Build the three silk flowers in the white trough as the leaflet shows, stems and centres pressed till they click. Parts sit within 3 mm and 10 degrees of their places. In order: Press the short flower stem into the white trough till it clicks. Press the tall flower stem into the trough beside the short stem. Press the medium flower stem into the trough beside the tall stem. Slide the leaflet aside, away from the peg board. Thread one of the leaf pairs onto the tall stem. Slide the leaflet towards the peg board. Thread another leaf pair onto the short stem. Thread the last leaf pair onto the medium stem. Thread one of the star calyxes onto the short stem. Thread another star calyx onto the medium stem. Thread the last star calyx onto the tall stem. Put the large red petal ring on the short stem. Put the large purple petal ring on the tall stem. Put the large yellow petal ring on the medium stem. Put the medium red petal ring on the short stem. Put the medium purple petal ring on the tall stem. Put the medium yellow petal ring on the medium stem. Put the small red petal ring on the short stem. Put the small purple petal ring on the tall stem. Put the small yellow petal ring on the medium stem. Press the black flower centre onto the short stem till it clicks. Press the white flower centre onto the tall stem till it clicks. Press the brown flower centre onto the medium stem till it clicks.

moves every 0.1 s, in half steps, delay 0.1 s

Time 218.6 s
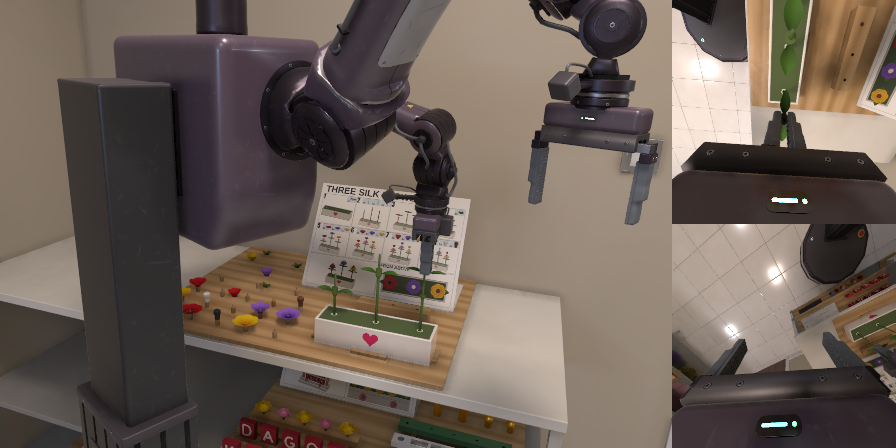C518 R582547414500600500430500572110e527469362 L554607511500600500536500593008e489510536

L496514501
hold
hold
hold
hold
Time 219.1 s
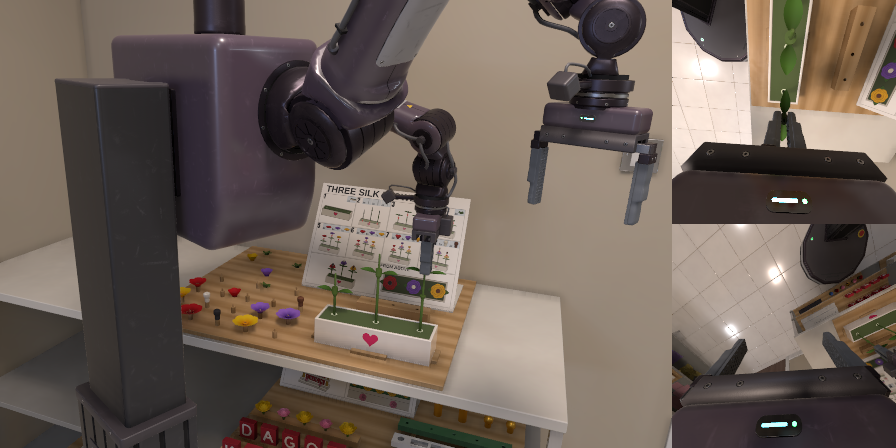C518 R582547414500600500430500572110e527469363 L554607511500600500536500593008e489511536

hold
L496512501
L496510501
L496504501
L497496503
L497484505
L498474507e499480496
L499470509
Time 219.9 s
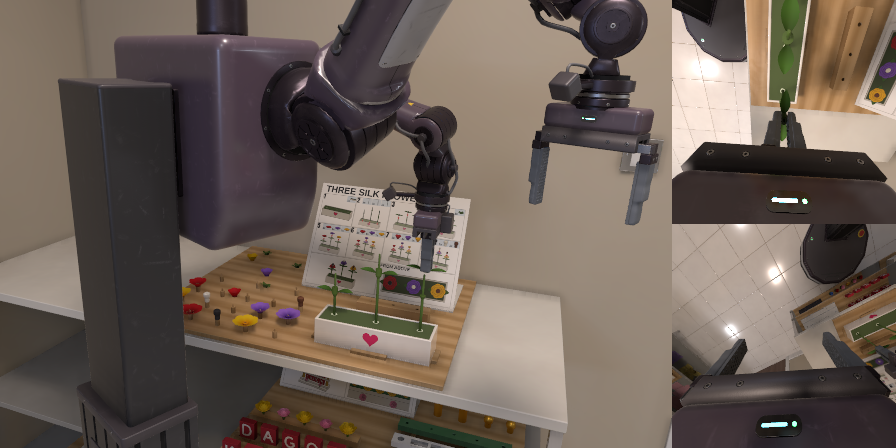C518 R582547414499600500430500572110e526469362 L554605512500600500536500593008e488508536

L499470511
L502474512
L502480512
L500486508
L499492504
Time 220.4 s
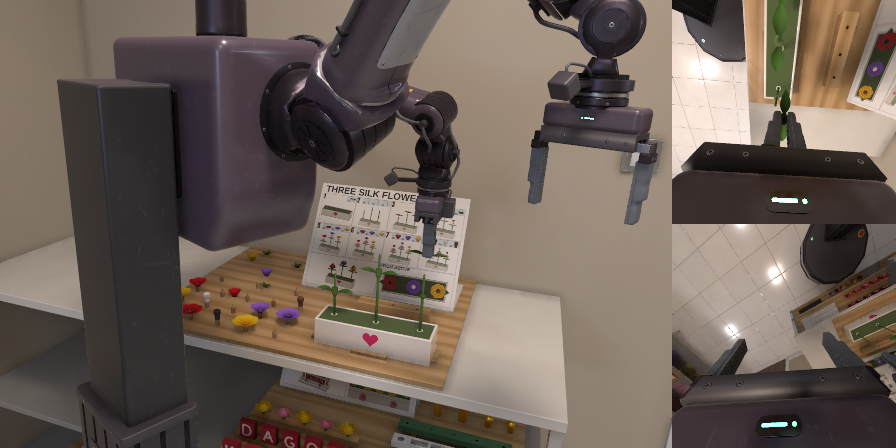C518 R582547414499600500430500572110e526469362 L555599515500600500536500593008e487505537

hold
hold
hold
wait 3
L492508488
L487520479
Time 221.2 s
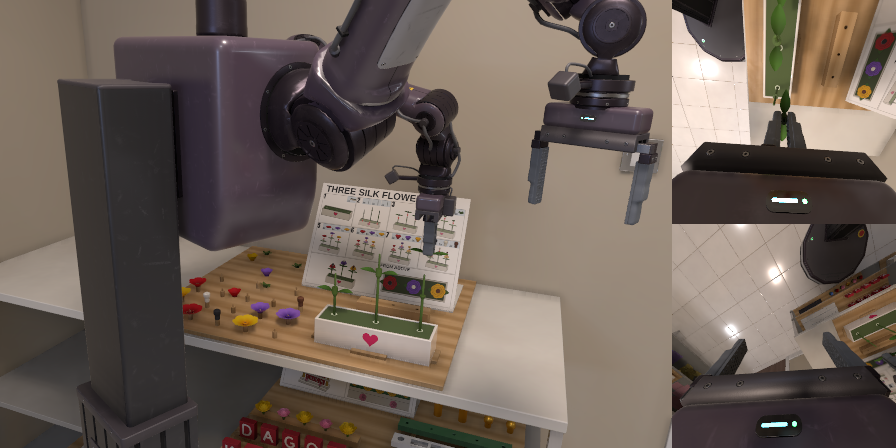C518 R582547414499600500430500572110e526469362 L555599515500600500536500593008e488505536

L488532481
L491538486
L494532494
L496522499
L498514501
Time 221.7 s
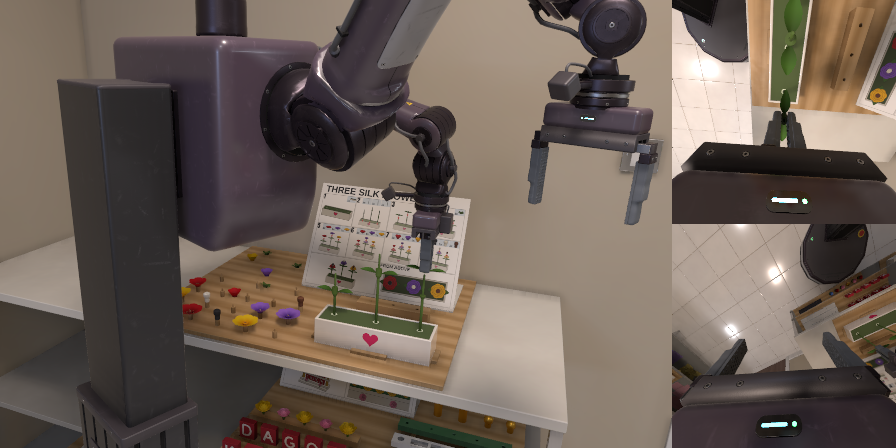C518 R582547414499600500430500572110e526469362 L554607511500600500536500593008e489510536

L496514499
hold
hold
hold
hold
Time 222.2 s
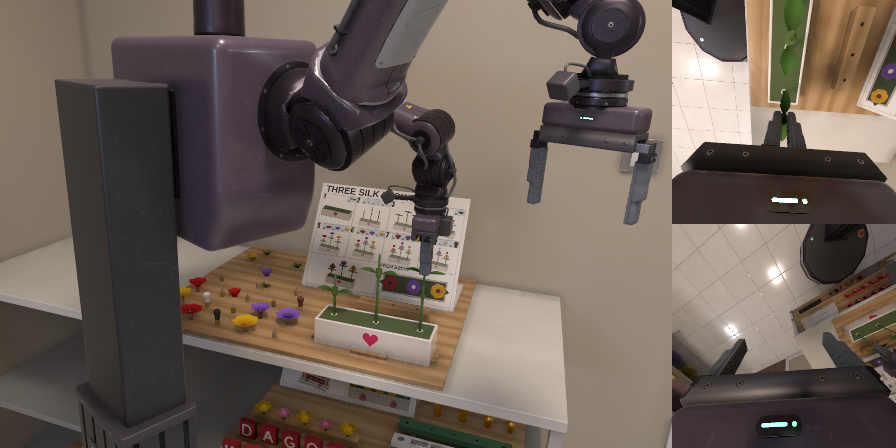C518 R582547414500600500430500572110e527469363 L553608511500600500536500593008e489511536

hold
L498510501
L498506501
L498502501
L498494501
L499482504
L500472508
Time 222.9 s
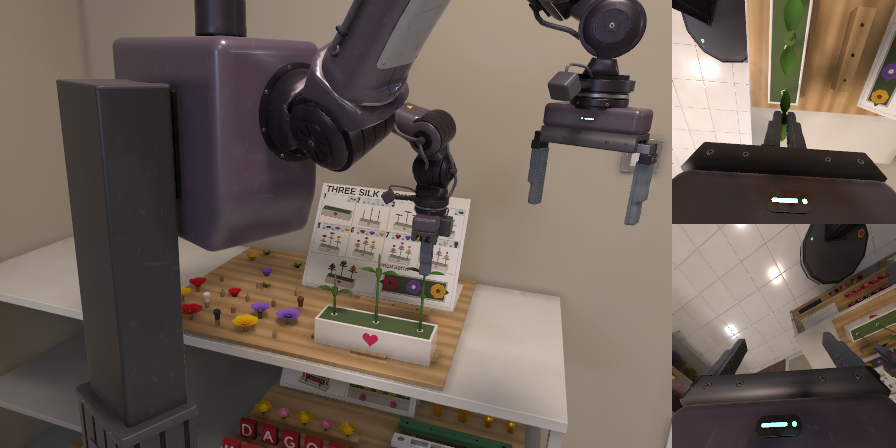C518 R582547414499600500430500572110e527469363 L554607511500600500536500593008e489510536

L499470511
L500470513
L502474512
L501480510
L500486506e502488493
